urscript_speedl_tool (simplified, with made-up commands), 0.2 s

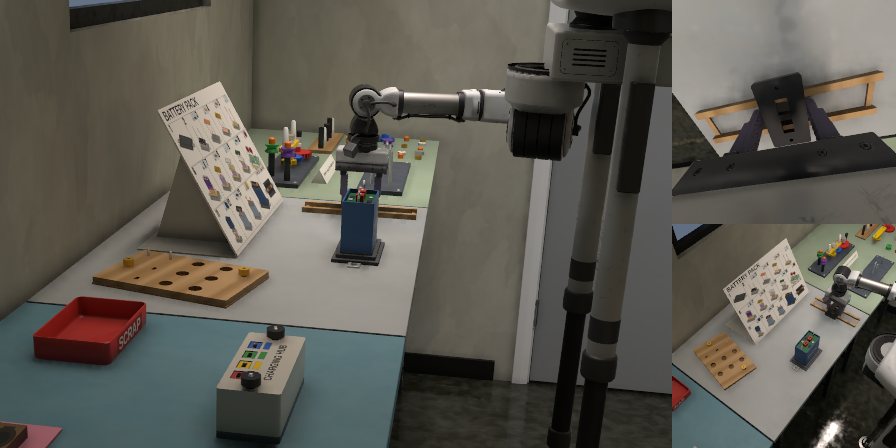R 74 523 1996, 0 100 0, -99 0 11, 58. Base. Camera 548, 1 28 96, 100 -4 0

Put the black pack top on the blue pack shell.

speedl(in_tool([0.023, -0.001, -0.090, 0.00, 0.00, 0.00]), a=5)
rq_move(143)
set_base([0.000, 0.000, 0.00])
